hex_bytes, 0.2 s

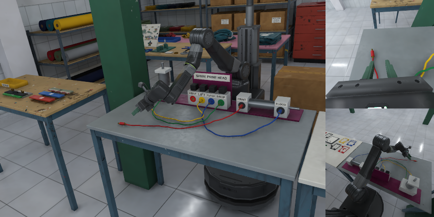R -211 605 1385, -67 64 37, 48 -1 88, 32. Base. Camera 684, -4 40 92, 99 11 0

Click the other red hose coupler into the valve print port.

85A77298F9727F06DAB5E800800800
